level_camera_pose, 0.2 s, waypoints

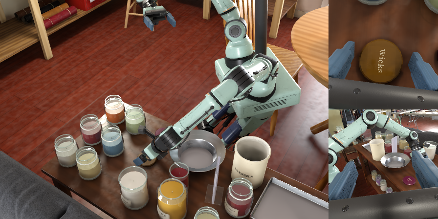R -26 741 1387, 38 7 -92, -92 -7 -39, 94. L -101 1062 929, -46 81 37, 63 0 78, 94. Camera 1090, -2 66 75, 100 3 0
R494685597538507408408493461094 L475765482454581537563500578094

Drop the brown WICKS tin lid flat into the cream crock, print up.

L475768482455581537563500578094
